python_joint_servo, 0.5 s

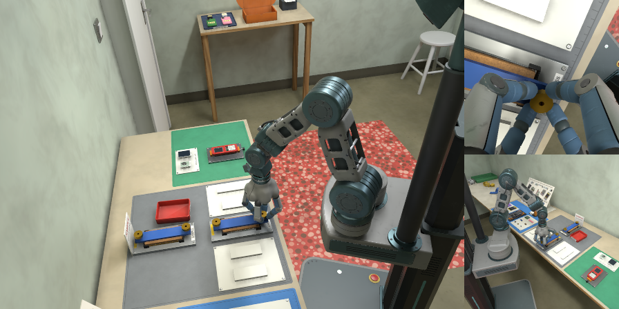R joints -79 95 14 133 0 34 166, 367 90 51, 0 1 -100, -100 2 0, 23, tips 0 -20 156, 20 0 156, 0 21 157, -21 0 156. Torso joints 574. Base. Camera 147 935 1004, 27 -74 -62, -96 -28 -8
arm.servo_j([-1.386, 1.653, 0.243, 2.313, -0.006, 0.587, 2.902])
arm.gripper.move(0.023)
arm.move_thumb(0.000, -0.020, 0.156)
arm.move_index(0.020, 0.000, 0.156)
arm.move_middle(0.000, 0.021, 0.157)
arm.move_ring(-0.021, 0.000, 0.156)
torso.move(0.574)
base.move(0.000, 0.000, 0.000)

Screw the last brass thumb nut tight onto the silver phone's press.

arm.servo_j([-1.385, 1.653, 0.240, 2.312, -0.004, 0.590, 2.887])
arm.gripper.move(0.028)
arm.move_thumb(0.000, -0.024, 0.156)
arm.move_index(0.023, 0.000, 0.157)
arm.move_middle(0.000, 0.025, 0.157)
arm.move_ring(-0.025, 0.000, 0.157)
